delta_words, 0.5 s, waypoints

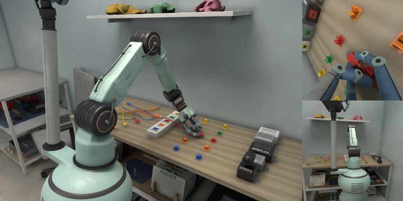R 236 595 1002, 54 76 -36, -63 65 42, 25, tips 0 29 102, 15 4 147, -16 3 149. Base. Camera 622, -1 37 93, 100 3 0

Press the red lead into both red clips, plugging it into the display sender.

R left 7 down 11 away 5 tipaway 0 close 15t500499499i484498493m516499493 B500500500
